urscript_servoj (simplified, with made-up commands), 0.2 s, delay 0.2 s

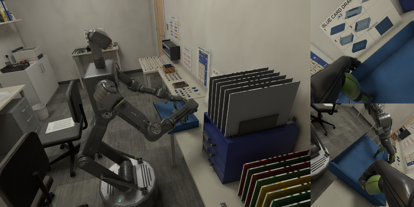R joints 46 31 -47 80 85 -82 -67, 475 -127 69, 0 0 -100, -15 99 0, 0, tips 13 49 120, 17 55 126, 3 51 125, -13 49 122, -28 51 110. L joints 31 29 -56 97 -5 -56 60, 551 109 33, 34 -3 -94, -94 9 -34, 79, tips 15 0 124, 22 -94 125, 4 -95 125, -12 -94 121, -28 -94 107. Torso joints 447. Base. Camera 180 -1100 834, 11 86 -50, 98 -19 -10
right: servoj([0.7991, 0.5395, -0.8152, 1.3940, 1.4800, -1.4310, -1.1732])
right: rq_move(255)
right: set_thumb([0.013, 0.049, 0.120])
right: set_index([0.017, 0.055, 0.126])
right: set_middle([0.003, 0.051, 0.125])
right: set_ring([-0.013, 0.049, 0.122])
right: set_little([-0.028, 0.051, 0.110])
left: servoj([0.5343, 0.5088, -0.9711, 1.6969, -0.0910, -0.9712, 1.0479])
left: rq_move(44)
left: set_thumb([0.015, 0.000, 0.124])
left: set_index([0.022, -0.094, 0.125])
left: set_middle([0.004, -0.095, 0.125])
left: set_ring([-0.012, -0.094, 0.121])
left: set_little([-0.028, -0.094, 0.107])
set_torso([0.447])
set_base([0.000, 0.000, 0.0000])

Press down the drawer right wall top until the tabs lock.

right: servoj([0.7914, 0.5297, -0.8204, 1.3680, 1.4733, -1.4201, -1.1933])
right: set_thumb([0.017, 0.060, 0.116])
right: set_index([0.020, 0.042, 0.121])
right: set_middle([0.004, 0.047, 0.123])
right: set_ring([-0.013, 0.046, 0.122])
right: set_little([-0.027, 0.049, 0.110])
left: servoj([0.5175, 0.4987, -0.9724, 1.6771, -0.1318, -0.9494, 1.0709])
left: rq_move(45)
left: set_thumb([0.021, 0.000, 0.125])
left: set_index([0.021, -0.093, 0.126])
left: set_ring([-0.012, -0.095, 0.121])
left: set_little([-0.027, -0.095, 0.107])
set_base([0.000, 0.000, -0.0001])
